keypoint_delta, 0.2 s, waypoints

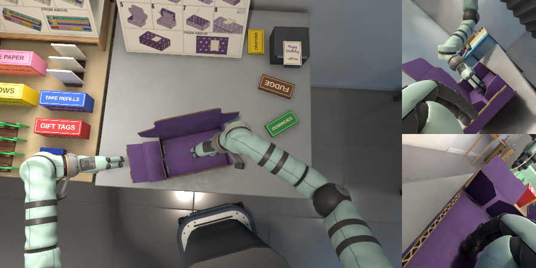R 9 950 116, 0 100 0, -99 0 -10, 27, tips 13 19 104, 18 58 105, 4 60 105. L -264 861 68, 33 94 7, -92 34 -20, 21, tips 13 -23 104, 18 -56 105, 3 -58 105. Base. Camera 1745, 0 98 19, 100 0 0

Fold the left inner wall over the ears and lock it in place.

R501507500484501498514501501t500506500i500498500m500499500 L494534500514497503520488504t500503501i500498501m500500500 B500500500
